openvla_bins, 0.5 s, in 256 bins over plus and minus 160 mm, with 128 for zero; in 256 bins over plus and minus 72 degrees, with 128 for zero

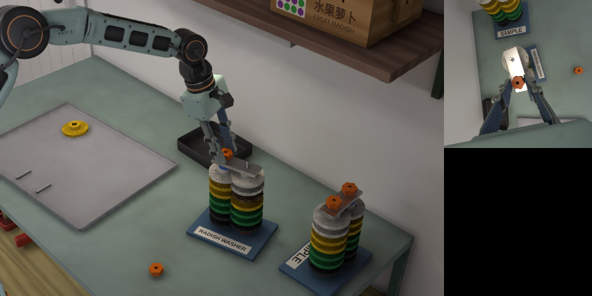R 6 4 1471, 28 77 57, -54 62 -57, 34. Base. Camera 1116, 0 -80 -59

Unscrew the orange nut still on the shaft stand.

129 129 128 119 72 84 57 128 128 128
